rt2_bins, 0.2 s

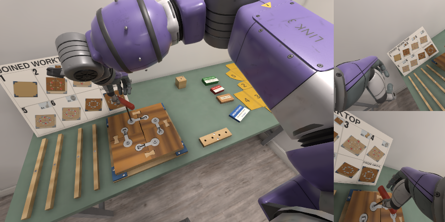R 524 2 190, 0 0 -100, 89 -45 0, 33, tips 15 23 124, 21 71 126, 4 71 125, -12 72 122. L 396 401 408, 0 0 -100, -100 0 0, 12, tips 18 -28 106, 18 -66 108, 6 -43 74, -10 -40 65. Base. Head -22 49. Camera 140 -29 505, 61 -24 -76, -37 -93 0

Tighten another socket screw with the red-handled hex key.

0 124 129 128 128 129 208 168 128 128 128 128 128 128 128 128 128 128 128 128 128 128 128 128 128 128 222 128 128 128 128 128 128 128 128 128 128 128 128 128 128 128 128 128
